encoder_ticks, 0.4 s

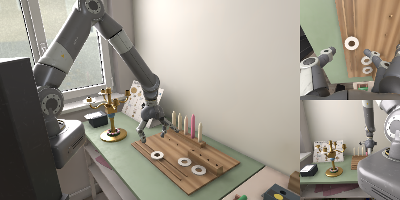R joints 19 37 -26 119 22 35 -23, 407 -314 890, 1 -1 -100, 58 -82 1, 82, tips 0 -54 176, 30 125 157, 0 52 178, -30 124 157. Torso joints 811. Base. Camera -496 -482 1405, 93 18 -33, 18 -98 -5
2267,2465,1747,3400,2298,2451,1790,82,0,-54,176,30,125,157,0,52,178,-30,124,157,811,0,0,2048

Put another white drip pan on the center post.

2352,2550,1822,3374,2366,2363,1731,83,0,-54,176,30,124,158,0,52,178,-30,124,157,811,0,0,2048
